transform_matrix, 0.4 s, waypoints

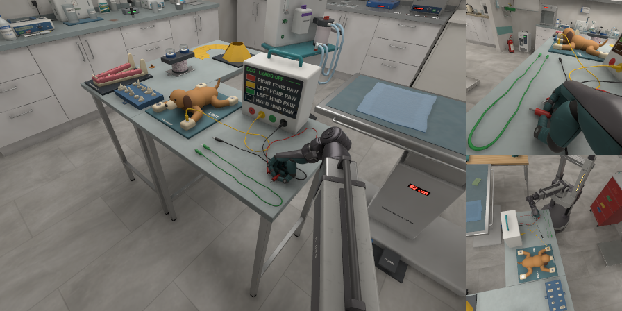R 559 7 847, -34 35 -87, 75 66 -3, 0, tips 18 35 104, 19 58 104, 6 36 87, -9 31 79, -19 32 70. Base. Camera 37 168 1438, 74 -2 -67, -3 -100 0
matrix: -0.561 0.755 -0.340 0.559 0.667 0.656 0.354 0.007 0.490 -0.028 -0.871 0.847; gripper: 0.000; thumb: 0.018 0.035 0.104; index: 0.019 0.058 0.104; middle: 0.006 0.036 0.087; ring: -0.009 0.031 0.079; little: -0.019 0.032 0.070
base: 0.000 0.000 0.000

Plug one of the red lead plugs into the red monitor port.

matrix: -0.559 0.754 -0.344 0.559 0.666 0.656 0.355 0.007 0.494 -0.031 -0.869 0.842; thumb: 0.019 0.045 0.099; index: 0.021 0.049 0.098; middle: 0.006 0.034 0.083; ring: -0.008 0.030 0.075; little: -0.017 0.031 0.066
